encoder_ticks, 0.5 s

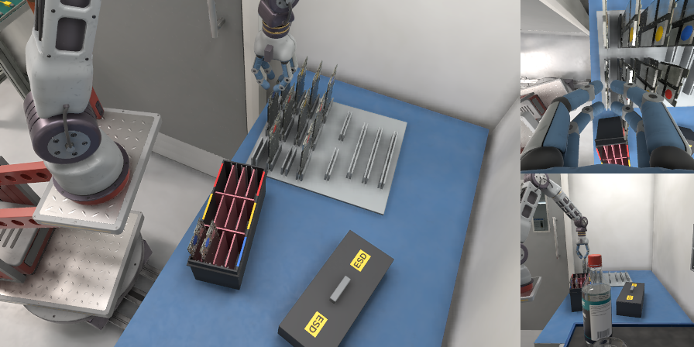R joints -35 20 113 0 47 48, 689 274 191, 0 0 -100, 97 -23 0, 10, tips 18 -13 147, 18 13 146, -18 13 147, -18 -13 147. Torso joints 384. Base. Camera 763 -469 916, -8 54 -84, 99 14 0
1653,2272,3339,2046,2581,2597,10,18,-13,147,18,13,146,-18,13,147,-18,-13,147,384,0,0,2048

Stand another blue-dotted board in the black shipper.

1653,2281,3350,2046,2559,2598,12,18,-14,147,18,14,147,-18,13,147,-18,-13,147,384,0,0,2048
